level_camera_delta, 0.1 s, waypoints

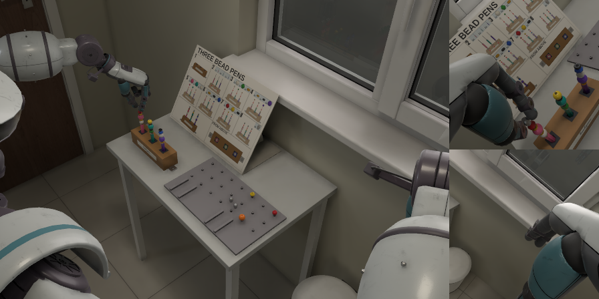R 345 648 507, -1 100 -1, 64 1 77, 119, tips 21 -14 152, 30 130 154, 6 130 155. L -293 931 1260, 4 100 2, -97 4 -24, 0, tips 10 -48 153, 36 -65 155, 9 -56 87. Base. Camera 1823, 0 67 74, 100 0 0

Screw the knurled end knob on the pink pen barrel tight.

R500500500501500499500 L500500500499501500500t498503500i502497500m500500500 B500499501
